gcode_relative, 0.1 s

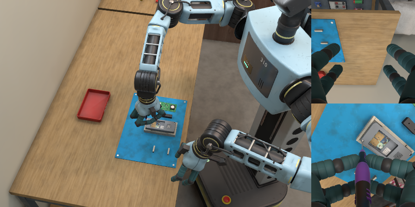R 501 -29 87, -2 1 -100, -99 -15 2, 3, tips 19 -10 108, 19 9 108, -19 5 106, -19 -5 106. L 475 231 173, 31 -17 -94, 48 88 0, 65, tips 19 41 131, 19 -41 131, -19 -41 131, -19 41 131. Base. Camera 707 680 1135, -19 -59 -79, -95 31 0

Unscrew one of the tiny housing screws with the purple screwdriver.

T1 G91 G1 X4.1 Y-1.3 Z-0.3 A-0.1 B0.0 C-12.3 S0.0
T2 G91 G1 X0.0 Y0.0 Z0.0 A0.0 B0.0 C0.0 S66.0
